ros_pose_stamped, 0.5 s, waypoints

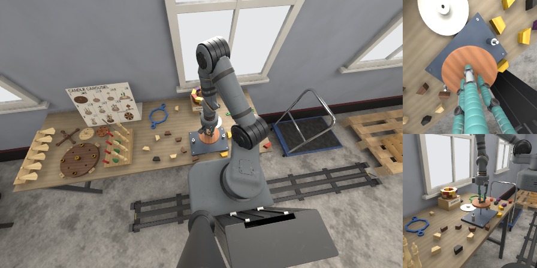R 415 40 142, 0 -4 -100, -1 -100 4, 31. Base. Camera 3 159 943, 46 -7 -89, -16 -99 0
pose: {position: {x: 0.4149, y: 0.0403, z: 0.1421}, orientation: {x: 1.000, y: -0.005, z: 0.000, w: 0.021}}
gripper: {position: 0.0308}
base: {forward: 0.0000, left: 0.0000, turn_left: 0.000}

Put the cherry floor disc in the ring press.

pose: {position: {x: 0.4151, y: 0.0399, z: 0.1316}, orientation: {x: 1.000, y: -0.005, z: 0.001, w: 0.015}}
gripper: {position: 0.0251}
